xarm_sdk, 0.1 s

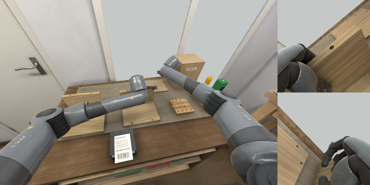R 791 -337 98, 4 -29 -96, 100 -5 6, 7, tips 17 29 108, 25 63 109, 6 44 75, -13 40 66. L 616 -75 95, 5 -1 -100, -100 -1 -5, 9, tips 17 -34 123, 25 -60 124, 6 -60 124, -14 -59 121. Base. Head -8 43. Camera 128 -10 576, 73 -10 -68, -14 -99 0
right.set_servo_cartesian([791.0, -336.8, 97.9, 176.7, 16.6, 86.1])
right.set_gripper_position(66)
right.move_thumb(17.3, 29.3, 107.6)
right.move_index(25.4, 62.9, 109.0)
right.move_middle(5.6, 43.5, 74.8)
right.move_ring(-13.1, 40.3, 66.5)
left.set_servo_cartesian([615.9, -74.8, 95.1, -177.4, -0.8, -89.5])
left.set_gripper_position(80)
left.move_thumb(16.5, -34.5, 122.9)
left.move_index(24.7, -60.2, 124.5)
left.move_middle(5.6, -59.7, 124.5)
left.move_ring(-13.6, -59.0, 120.9)
base.move(0.0, 0.0, 0.0)
head.move(-7.8, 42.9)

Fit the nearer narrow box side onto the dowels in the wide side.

right.set_servo_cartesian([793.7, -338.2, 92.3, 176.9, 16.6, 86.2])
right.set_gripper_position(205)
right.move_thumb(17.3, 17.0, 108.6)
right.move_index(26.4, 76.2, 109.5)
right.move_middle(5.6, 44.1, 74.1)
right.move_ring(-13.3, 40.4, 66.0)
left.set_servo_cartesian([616.0, -74.8, 93.9, -178.4, -0.6, -89.4])
left.set_gripper_position(0)
left.move_thumb(16.5, -35.4, 122.9)
left.move_index(24.7, -59.7, 124.5)
